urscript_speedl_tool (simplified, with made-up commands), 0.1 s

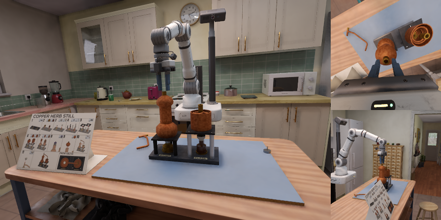R -11 58 788, 0 100 0, 81 0 -59, 33. Base. Camera 402, -1 20 98, 100 7 0

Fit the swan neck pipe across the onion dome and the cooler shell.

speedl(in_tool([-0.003, -0.001, -0.020, 0.00, 0.00, 0.00]), a=5)
rq_move(178)
set_base([0.000, 0.000, 0.00])
